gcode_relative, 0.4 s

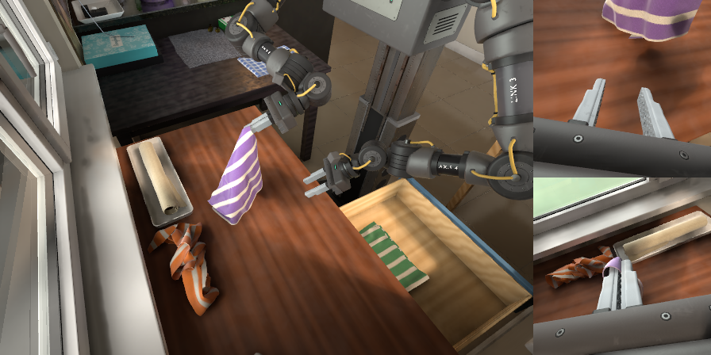R 511 34 1078, 88 -22 -42, -25 -97 0, 2. L 392 175 903, 67 -38 -64, -50 -87 0, 41. Camera 783 602 1606, -32 -57 -76, -86 51 -1

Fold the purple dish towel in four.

T1 G91 G1 X10.9 Y8.2 Z-27.2 A0.5 B2.0 C3.8 S0.0
